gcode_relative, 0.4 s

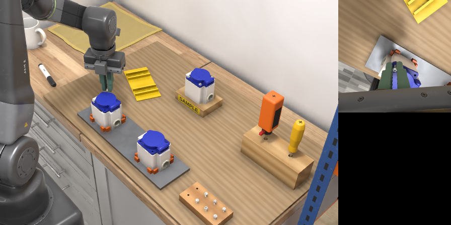R 445 142 119, 0 0 -100, 59 -81 0, 8. Base. Camera -133 -793 991, 49 56 -67, 75 -66 1

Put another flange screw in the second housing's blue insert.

G91 G1 X-0.4 Y-1.0 Z-4.9 A0.0 B0.0 C0.0 S4.8
